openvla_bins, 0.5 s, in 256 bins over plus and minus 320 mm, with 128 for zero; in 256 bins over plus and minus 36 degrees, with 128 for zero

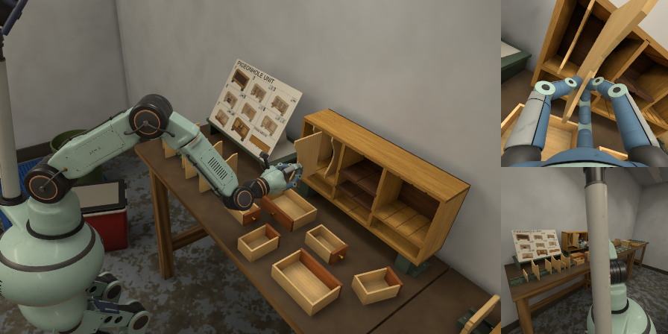R 159 5 1317, 78 -36 51, 62 47 -63, 1, tips 0 -12 146, 5 4 146, -6 4 145. Base. Camera 943, 6 -82 -57

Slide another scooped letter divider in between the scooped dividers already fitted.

132 126 131 128 128 128 18 128 128 128 128 128 128 128 128 128 128 128 128
